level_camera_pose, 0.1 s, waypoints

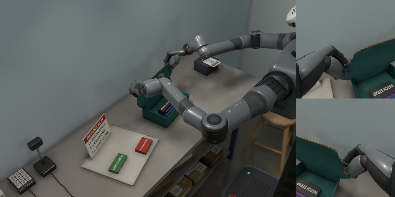R 76 970 1420, -36 88 -31, -82 -14 56, 5, tips 17 35 123, 24 57 124, 6 57 125, -14 59 121. L -69 969 1207, 15 88 45, 82 14 -56, 6, tips 17 -36 123, 24 -58 125, 6 -59 124, -14 -58 121. Camera 1165, -3 64 77, 100 4 0
R519743605464588469418486556005t500500500i500500500m500500500r500500500 L483742552515588545582514444006t500500500i500500500m500500500r500500500

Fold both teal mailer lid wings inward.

R519743605463588470420487559007t500500501i500501501r499501500 L483742552515588546584514447007t500501501i500499500m500500501r500499500
